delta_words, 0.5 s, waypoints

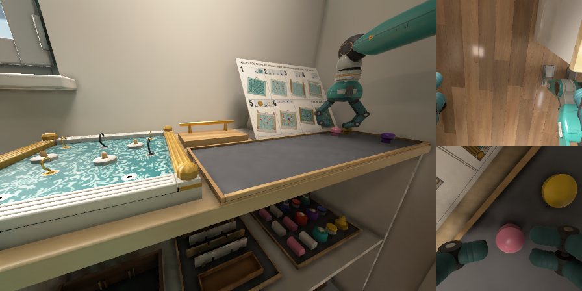R 404 89 495, 1 100 0, 93 -1 -38, 36, tips 0 -28 129, 12 26 131, -12 26 130. L -457 -32 -27, -6 100 -4, 91 8 41, 126, tips 0 75 145, 12 -74 147, -12 -74 147. Base. Head -23 17. Camera 922, 0 29 96, 100 0 0

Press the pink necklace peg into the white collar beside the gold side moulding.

R right 1 down 13 tipaway 0t500500500i500500500m500500500 L right 0 close 1 B500500500 E501500
